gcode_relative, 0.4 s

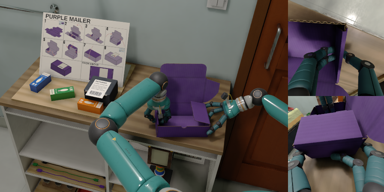R 652 33 33, -3 85 -53, 100 -1 -6, 100, tips 0 -89 137, 12 62 148, -12 -6 131. L 638 230 35, 16 -9 -98, -2 100 -9, 11, tips 0 21 144, 12 -8 144, -12 -7 144. Base. Camera -350 329 995, 76 -2 -64, 0 -100 4

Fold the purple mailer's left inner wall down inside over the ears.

T1 G91 G1 X0.0 Y0.0 Z0.0 A0.0 B0.0 C0.0 S82.9
T1 M100 (index) 0.0 -2.8 -1.2
T1 M100 (middle) 0.0 -3.8 0.6
T2 G91 G1 X0.0 Y0.0 Z0.0 A0.0 B0.0 C0.0 S16.6
T2 M100 (thumb) 0.0 5.8 1.4
T2 M100 (index) 0.0 -4.1 1.8
T2 M100 (middle) 0.0 -5.4 2.3
